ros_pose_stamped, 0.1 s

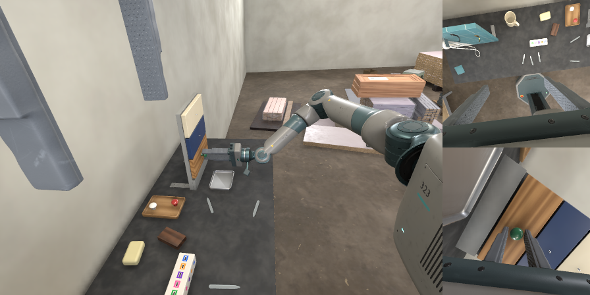R 713 -536 110, 100 -1 0, 0 41 91, 37. L 561 199 625, 0 0 -100, 0 -100 0, 128. Base. Camera 449 355 691, 18 -84 -51, -98 -16 -8
right_pose: {position: {x: 0.7129, y: -0.5355, z: 0.1100}, orientation: {x: 0.384, y: 0.593, z: 0.382, w: 0.597}}
right_gripper: {position: 0.0369}
left_pose: {position: {x: 0.5608, y: 0.1995, z: 0.6247}, orientation: {x: -1.000, y: -0.001, z: 0.000, w: 0.000}}
left_gripper: {position: 0.1280}
base: {forward: 0.0000, left: 0.0000, turn_left: 0.000}

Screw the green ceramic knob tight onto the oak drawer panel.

right_pose: {position: {x: 0.7134, y: -0.5356, z: 0.1094}, orientation: {x: 0.379, y: 0.597, z: 0.375, w: 0.599}}
right_gripper: {position: 0.0309}
left_pose: {position: {x: 0.5607, y: 0.1995, z: 0.6248}, orientation: {x: -1.000, y: -0.001, z: 0.000, w: 0.000}}
